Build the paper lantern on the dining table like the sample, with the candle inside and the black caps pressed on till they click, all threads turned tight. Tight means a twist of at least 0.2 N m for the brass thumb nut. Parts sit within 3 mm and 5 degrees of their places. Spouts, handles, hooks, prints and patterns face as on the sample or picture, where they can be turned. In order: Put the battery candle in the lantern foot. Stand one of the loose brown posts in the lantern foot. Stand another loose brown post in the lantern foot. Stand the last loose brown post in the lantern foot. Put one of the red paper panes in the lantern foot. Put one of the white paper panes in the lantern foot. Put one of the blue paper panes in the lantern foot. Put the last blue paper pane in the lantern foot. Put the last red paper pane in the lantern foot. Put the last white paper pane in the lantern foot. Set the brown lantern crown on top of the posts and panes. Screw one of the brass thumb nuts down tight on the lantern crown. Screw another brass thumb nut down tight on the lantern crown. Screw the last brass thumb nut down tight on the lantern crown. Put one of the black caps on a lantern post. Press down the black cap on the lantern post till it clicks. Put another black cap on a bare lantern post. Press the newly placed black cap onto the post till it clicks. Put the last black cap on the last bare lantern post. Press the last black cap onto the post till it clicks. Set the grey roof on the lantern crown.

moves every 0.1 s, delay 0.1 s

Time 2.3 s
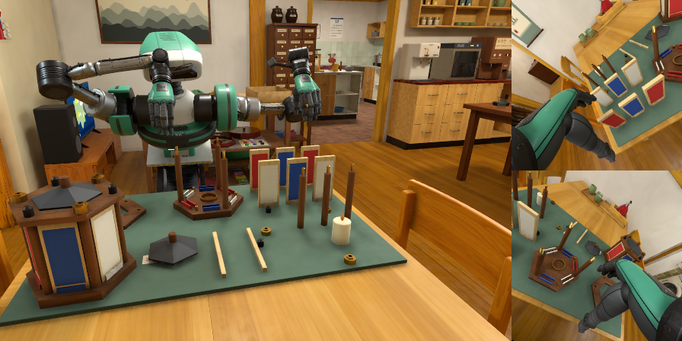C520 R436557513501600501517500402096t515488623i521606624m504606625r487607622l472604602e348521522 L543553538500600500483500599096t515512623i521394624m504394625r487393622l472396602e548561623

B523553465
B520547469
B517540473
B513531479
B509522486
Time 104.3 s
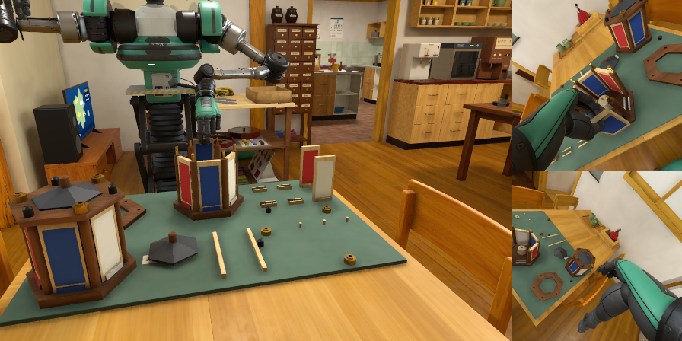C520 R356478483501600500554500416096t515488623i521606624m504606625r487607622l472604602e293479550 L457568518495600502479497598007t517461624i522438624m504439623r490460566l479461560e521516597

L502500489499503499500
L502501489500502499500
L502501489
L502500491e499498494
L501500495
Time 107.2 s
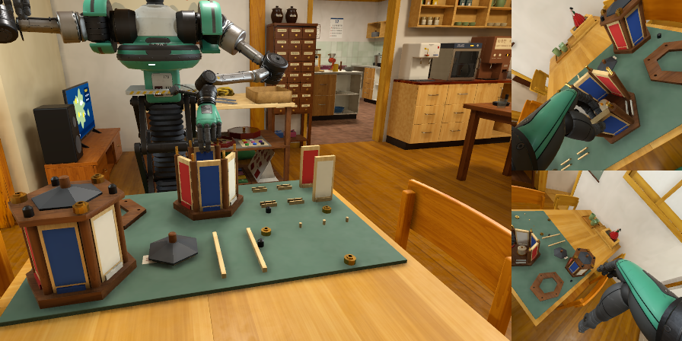C520 R356478483501600500554500416096t515488623i521606624m504606625r487607622l472604602e293479550 L459573511497600502484497599013t517464625i522435624m504436624r490460566l479461560e519517594

L501479501t498510500i501495501m502496501
L503475501i501499501
L515471503500500499500i501502501
L528470506
L540478509499499500500i500502500
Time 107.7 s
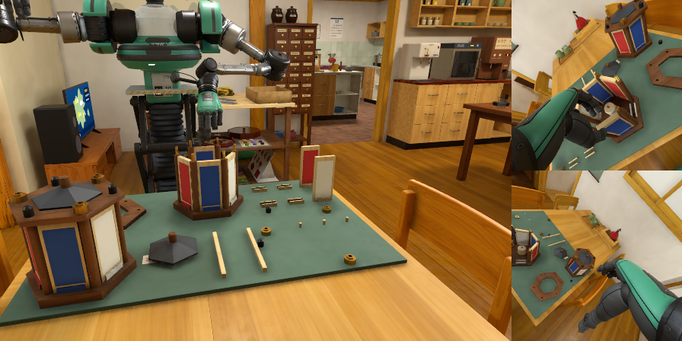C520 R356478483501600500554500416096t515488623i521606624m504606625r487607622l472604602e293479550 L462562512497600502484498599032t515476625i524428626m506430625r490460566l479461560e522513594

L548489511e521468533
L552498512500499500500
L552502511
L552506511500499499500
L552506511
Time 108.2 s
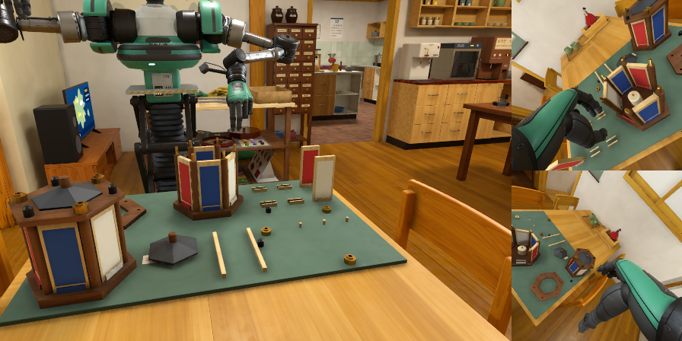C520 R356478483501600500554500416096t515488623i521606624m504606625r487607622l472604602e293479550 L486557517497600501483499599031t515476625i524430626m506430625r490460566l479461560e532497611

L552505511
L552505511500499499500
L552505511
L552506511499499500500
L552506511499499500500
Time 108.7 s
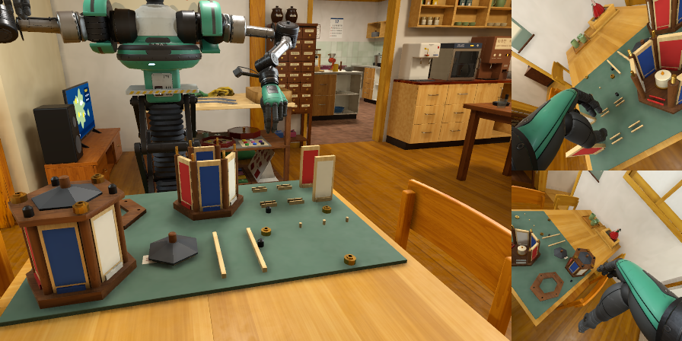C520 R356478483501600500554500416096t515488623i521606624m504606625r487607622l472604602e293479550 L514560523499600501481499598031t515476625i524430626m506430625r490460566l479461560e534484624

L551506511
L549507511500499499500
L545510510
L535514508
L525517506
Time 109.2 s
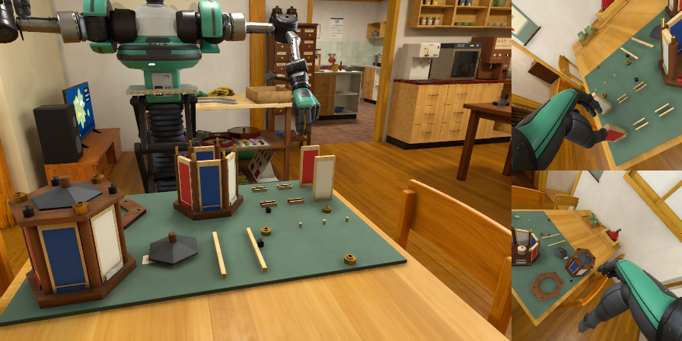C520 R356478483501600500554500416096t515488623i521606624m504606625r487607622l472604602e293479550 L540564528499600500480500598031t515476625i524430626m506430625r490460566l479461560e533479628

L514516503
L505513501
L501507501
hold
L500500500
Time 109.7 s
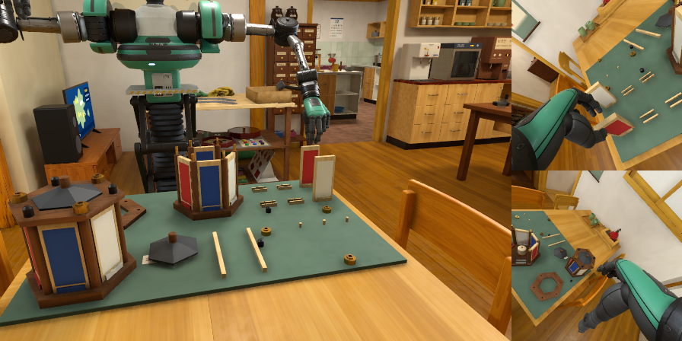C520 R356478483501600500554500416096t515488623i521606624m504606625r487607622l472604602e293479550 L547571530499600500480500598031t515476625i524430626m506430625r490460566l479461560e534482627

hold
hold
hold
L499504500500499500500
L499508500
L499512500500499501500
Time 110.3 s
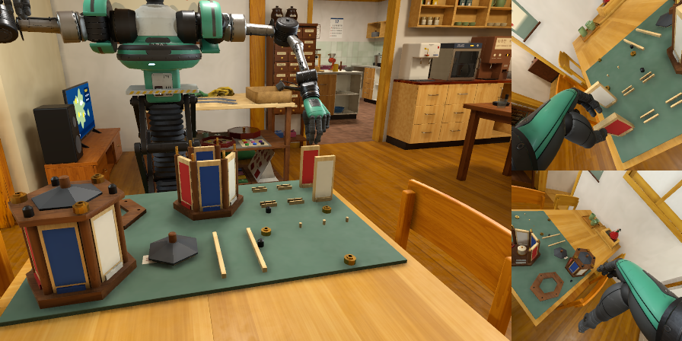C520 R356478483501600500554500416096t515488623i521606624m504606625r487607622l472604602e293479550 L547572529500600500479500598031t515476625i524430626m506430625r490460566l479461560e534482627

L500513500
L500513500
L500510500
L500505500
hold
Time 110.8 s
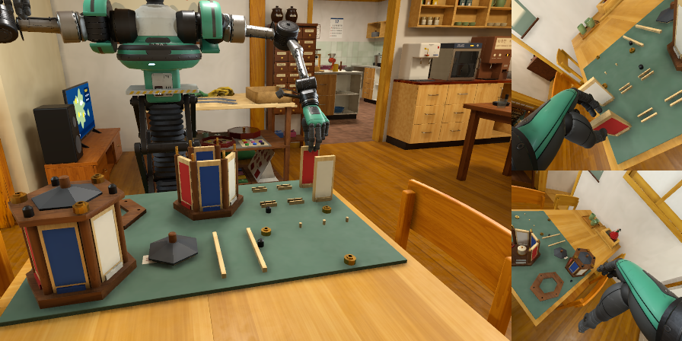C520 R356478483501600500554500416096t515488623i521606624m504606625r487607622l472604602e293479550 L547578529499600500478500598031t515476625i524430626m506430625r490460566l479461560e534486625

L500500500
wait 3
Lt500493501i498503501m498504501
Lt501490499i498507498m498507497
Lt501489499i499507498m498507497
Lt502487498i500507498m500507497
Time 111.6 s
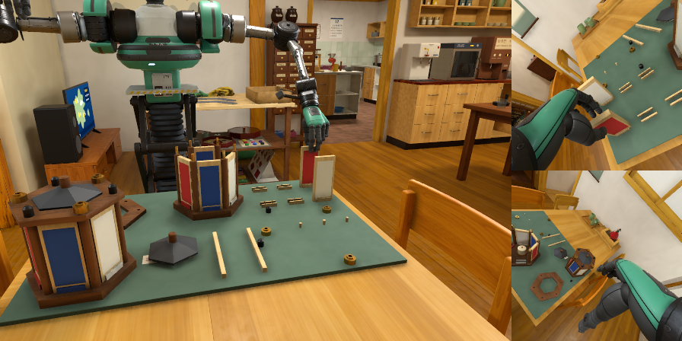C520 R356478483501600500554500416096t515488623i521606624m504606625r487607622l472604602e293479550 L547579529499600500478500598022t515471625i522433626m504433625r490460566l479461560e534486625

Lt501489498i500507498m500506498
Lt502489497i499506498m500505498
Lt501486496i499507498m500506498
hold
Lt500486495
Lt500485495
hold
